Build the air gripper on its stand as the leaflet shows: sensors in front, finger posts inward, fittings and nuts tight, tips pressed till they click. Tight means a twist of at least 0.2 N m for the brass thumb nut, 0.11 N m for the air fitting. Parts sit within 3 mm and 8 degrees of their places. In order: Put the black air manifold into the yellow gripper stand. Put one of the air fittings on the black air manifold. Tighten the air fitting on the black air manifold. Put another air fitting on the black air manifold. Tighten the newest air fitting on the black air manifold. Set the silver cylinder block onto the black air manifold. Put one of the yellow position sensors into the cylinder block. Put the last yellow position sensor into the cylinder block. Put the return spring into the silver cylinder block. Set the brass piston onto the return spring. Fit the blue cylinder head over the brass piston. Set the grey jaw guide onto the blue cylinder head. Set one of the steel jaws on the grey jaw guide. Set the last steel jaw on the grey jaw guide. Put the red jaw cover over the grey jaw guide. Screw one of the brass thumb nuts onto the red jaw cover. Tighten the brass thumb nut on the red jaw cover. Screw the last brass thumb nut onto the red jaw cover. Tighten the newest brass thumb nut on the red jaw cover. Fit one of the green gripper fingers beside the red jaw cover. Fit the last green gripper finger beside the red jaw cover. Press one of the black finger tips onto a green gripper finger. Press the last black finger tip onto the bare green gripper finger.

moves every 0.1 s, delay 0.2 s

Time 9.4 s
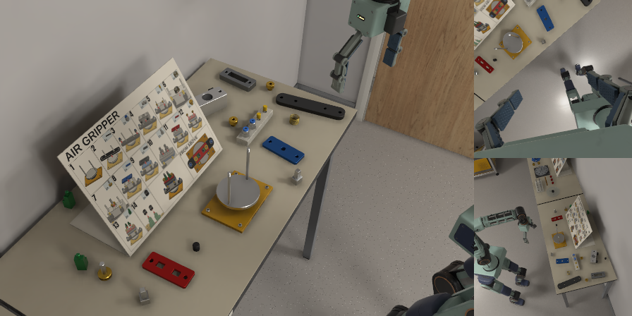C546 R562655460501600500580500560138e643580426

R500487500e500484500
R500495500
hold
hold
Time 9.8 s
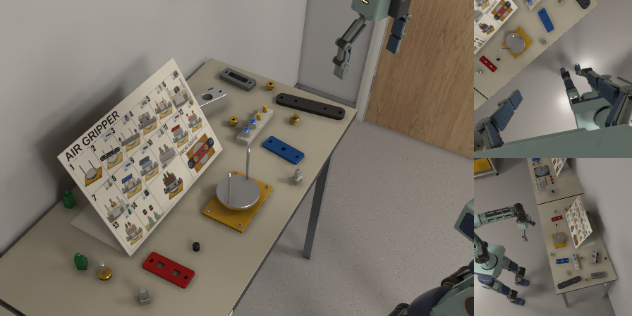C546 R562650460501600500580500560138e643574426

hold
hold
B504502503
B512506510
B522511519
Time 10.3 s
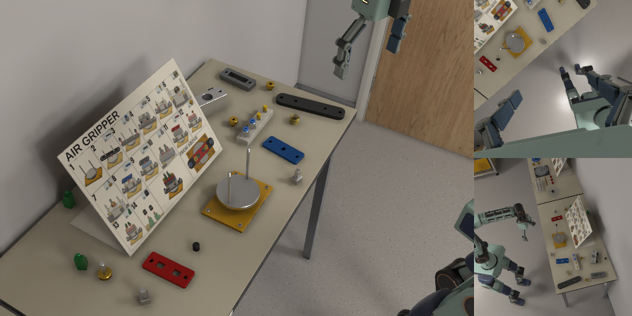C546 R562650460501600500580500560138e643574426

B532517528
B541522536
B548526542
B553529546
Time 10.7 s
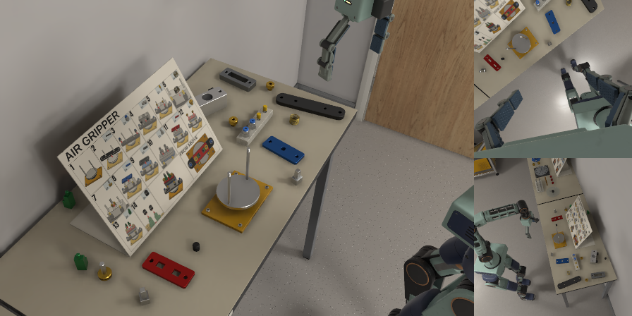C546 R549650458500600500576500565138e629574431

B556531549
B557531551
B555530549
B553529547
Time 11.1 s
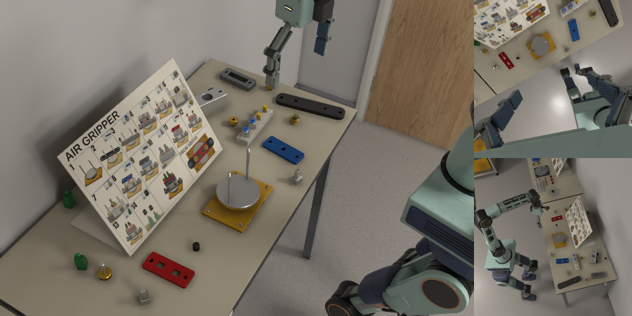C546 R519650452501600500566500575138e602574437

B548527543
B541522536
B533518529
B524512521
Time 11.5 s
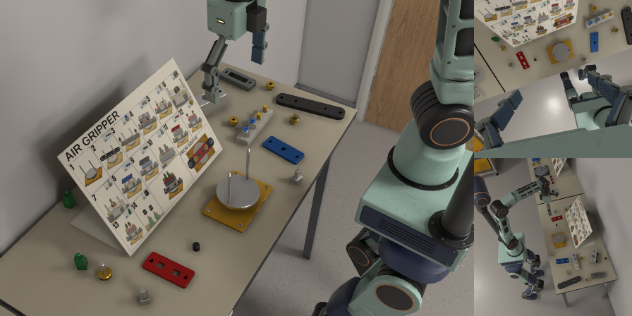C546 R494650444501600500556499583138e582574439

B514507513
hold
hold
R505498506500500500460 B500500500
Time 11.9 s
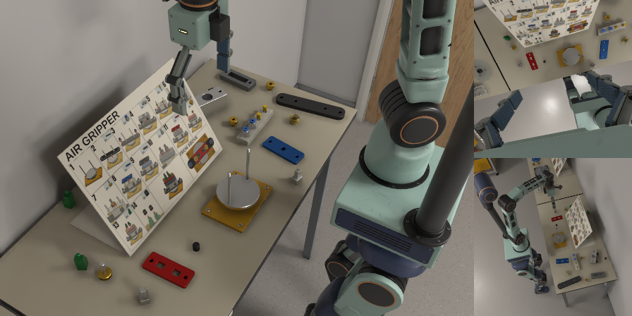C546 R481650438501600500551499586138e569574439

R508497514500500500460
R515495526500499500460
R523494536500498500460
R529494545500498500460
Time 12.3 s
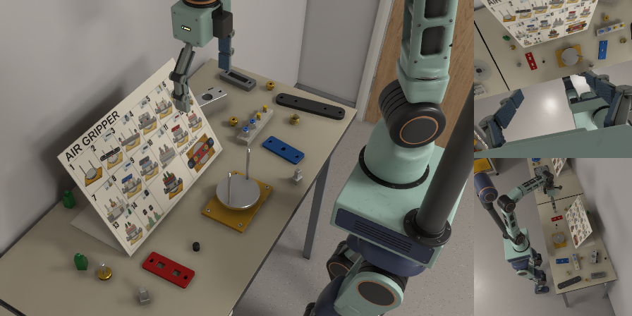C546 R484649442501600500550499586122e573574439

R531497550500499500461
R532504552500499500500
R532511552501498500500
R531519550501498499500
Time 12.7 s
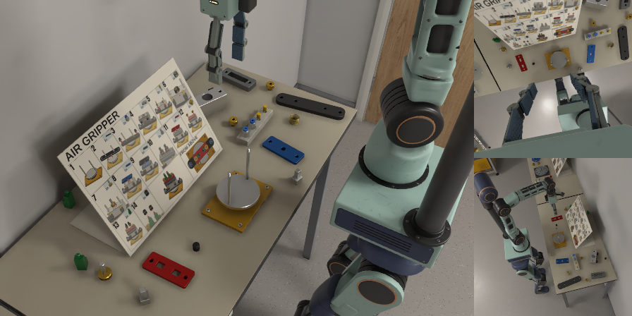C546 R497647462500600499548500588064e583573441

R530525548501498499500
R528531547
R527534544501499500500
R527538543501499500500
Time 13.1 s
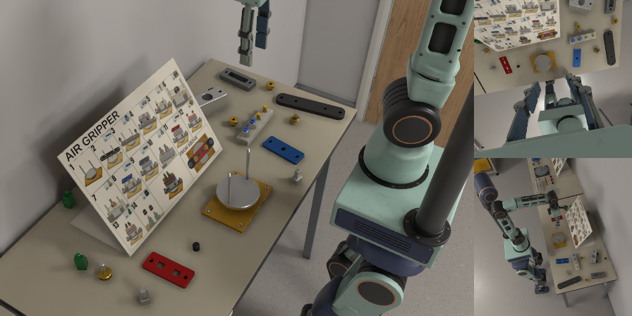C546 R509655481500600499546501589062e586573441

R526540542501498500500
R524541541
R523542540501499500500
R523543538501499500500
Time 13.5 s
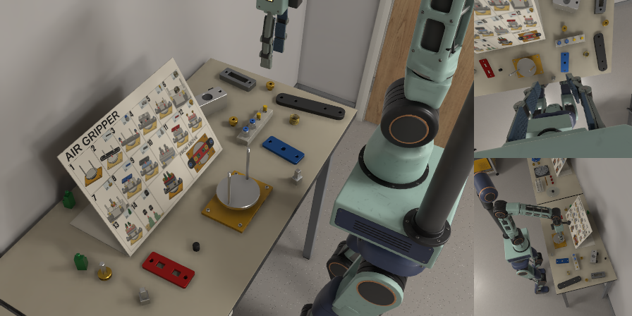C546 R522673502500600499543501590062e579573445

R523545538
R523546538501499500500
R522546538501498500500
R521547537
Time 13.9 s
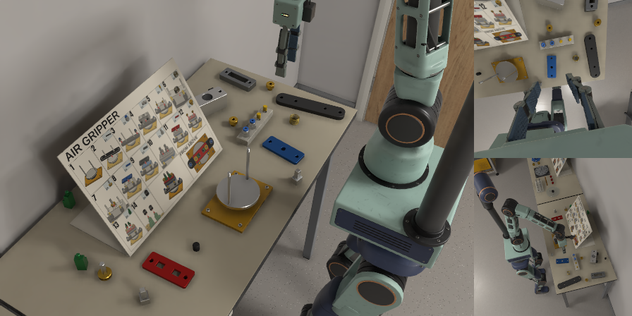C546 R531690516500600498542502591062e568575451

R520547536
R521548536502499500500
R520549535
R520549534501499500500e487531547
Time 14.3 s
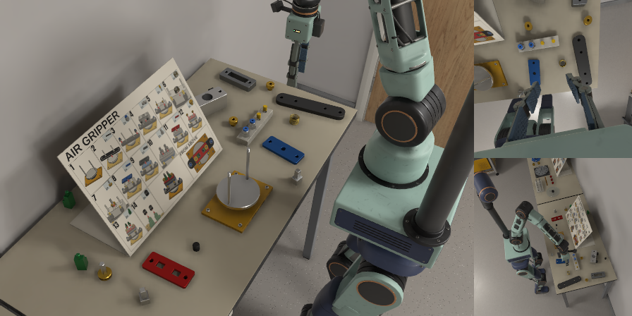C546 R541710532500600498540502591062e554583468

R519550534501499500500e492534548
R518550533501499501500e499536547
R518549532501499501500
R514539525
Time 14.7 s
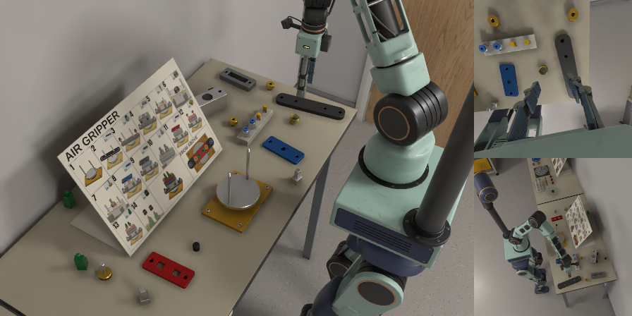C546 R550732546500600498539502592062e549596489

R508527516
R502514508
R500504503501499500500
hold
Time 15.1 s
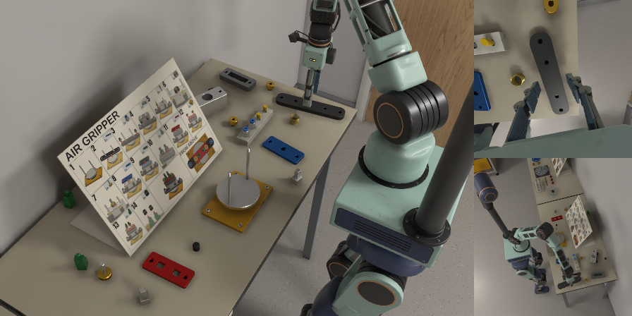C546 R557748557499600498538502592062e551609504

R499500499
R500500499
R506499497
R514498493
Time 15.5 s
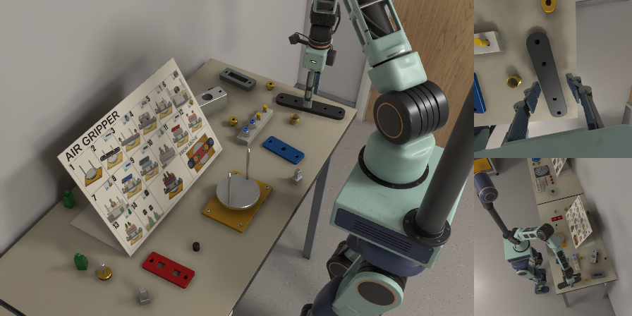C546 R557750558499600499537501593062e551610505

R523499488
R531500484
R535500482501500500500
R534500483
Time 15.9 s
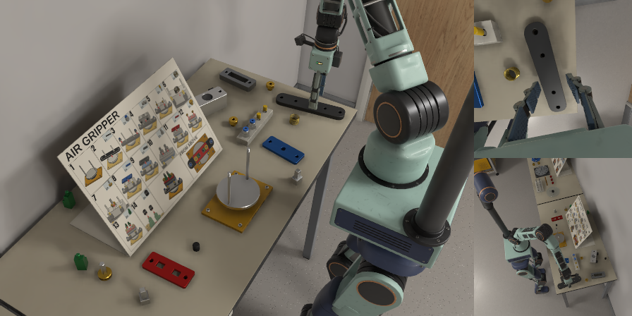C546 R562749555499600499537501593062e554608504

R526500487
R518501491
R509500495
R503500498
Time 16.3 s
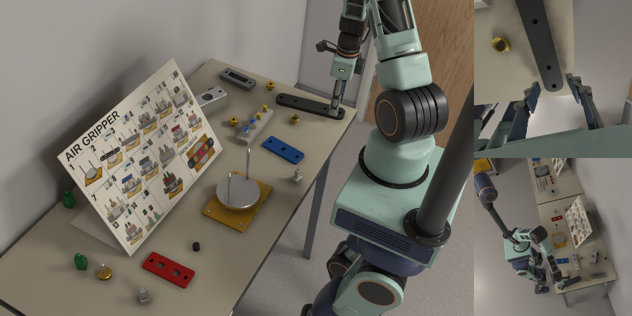C546 R576749547499600500537500593062e564603504

hold
hold
R488499504
R476498509
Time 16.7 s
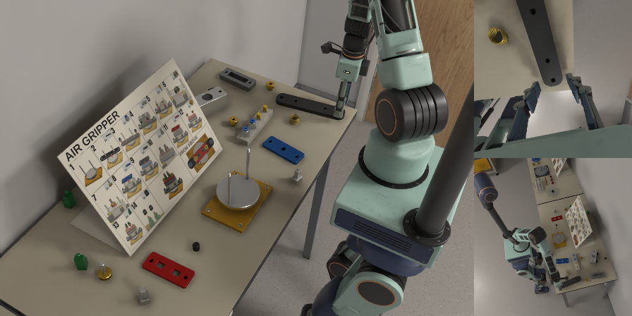C546 R578749546499600500537500593062e566603504

R463499515e470509498
R457500518499500499500e466512498
R460500515e473512499
R471500512e482508499
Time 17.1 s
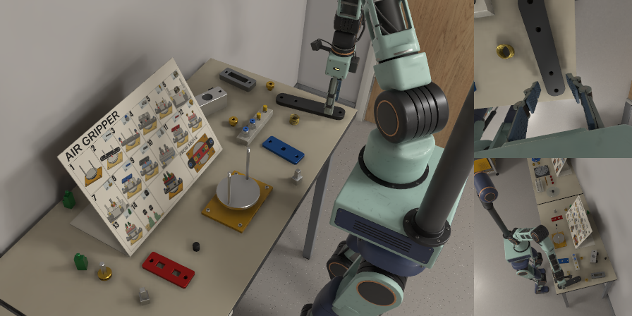C546 R569749550499600500537500593062e559605504

R485500506e491504499
hold
hold
hold
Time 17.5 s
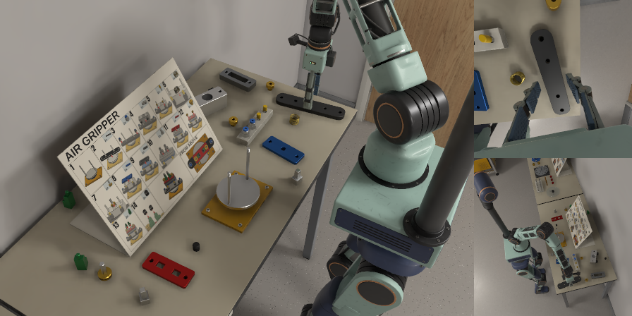C546 R556749555501600499537501593062e550609503

R501510501
R501518501
R501517500
R500509500
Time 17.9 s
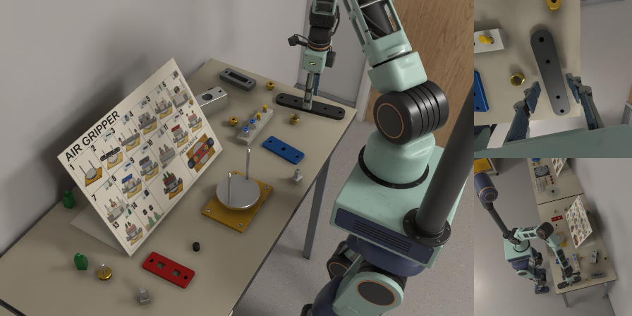C546 R557752555500600499537501593062e550611505

hold
R500501500
hold
hold
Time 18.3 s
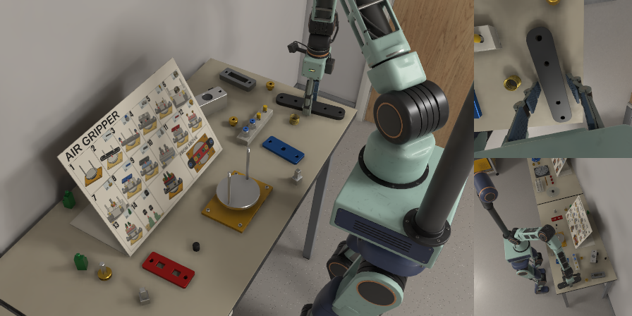C546 R557755555500600499537501593062e550613506

R500500500500500500477
hold
hold
hold
hold
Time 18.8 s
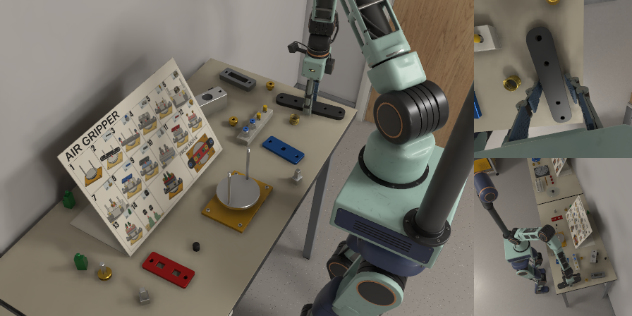C546 R557755555500600499537501593049e550613507

R500500500
R500498500
R499489497500499500500
R497477493500497500500
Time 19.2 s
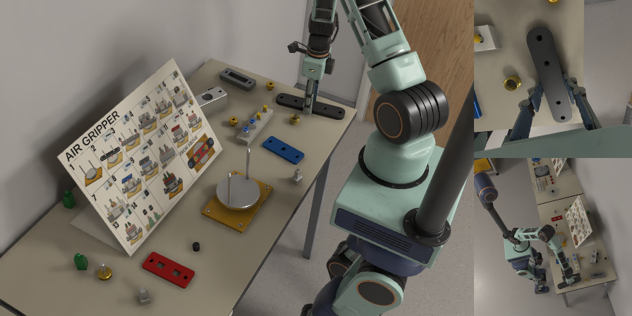C546 R557755555500600499537501593047e550613507

R492463483500493500500
R488453474500489500500
R485450467500486500500
R484453463499485500500
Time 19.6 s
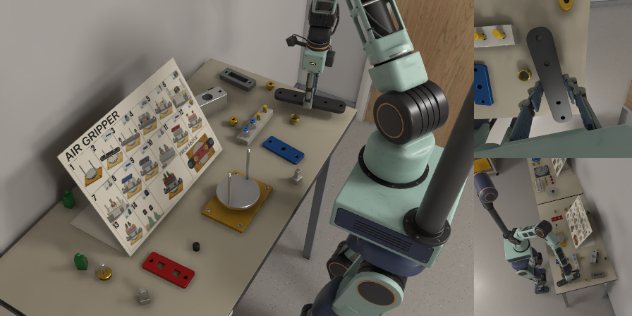C546 R554744550500600499530501595047e551605500

R483458462499484500500
R482461460499483500500e509471454
R481464456499482500500
R479468453499480500500
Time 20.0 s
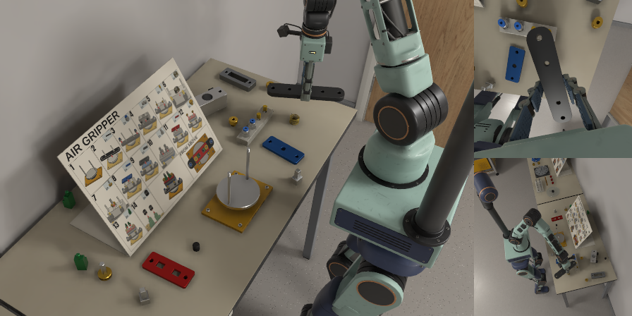C546 R547724534500600500507500600047e554589481

R478474451499479500500
R477481449499478500500
R476489447499478500500
R476495446500477500500
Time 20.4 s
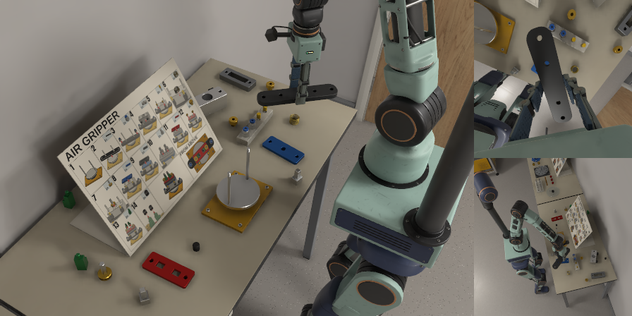C546 R538712514500600500477500597047e561578461

R476498446500477500500
R476499446499477500500
R476499446499477500500
R476499446499478500500
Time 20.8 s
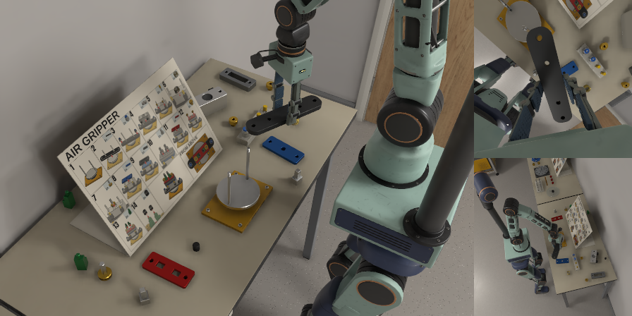C546 R528710490501600501445500583047e569575450

R477501448499479500500
R479503453499480500500
R484507465498485501500
R489511477498490501500
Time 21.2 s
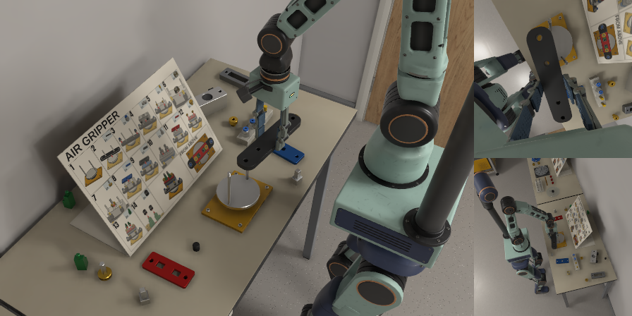C546 R518711468501600501421500561047e570574444

R495508489
hold
R499499500500500500500
hold
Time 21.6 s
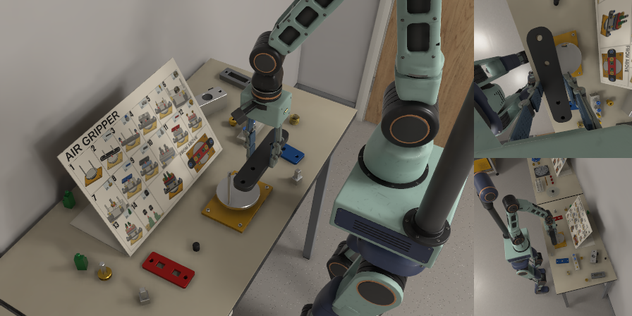C546 R514714459501600500414501550047e565575444

hold
R495493501
R488488502
R477491503
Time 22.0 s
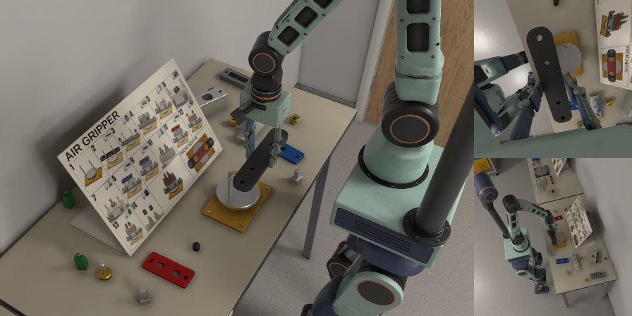C546 R513714459501600500414501550047e565575444

R470498503
R473505503
R483509502500499501500
R493506501
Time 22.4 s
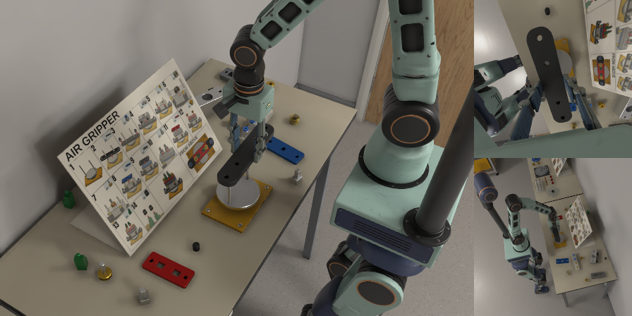C546 R503712461502600500414501550047e560576445

hold
hold
hold
hold
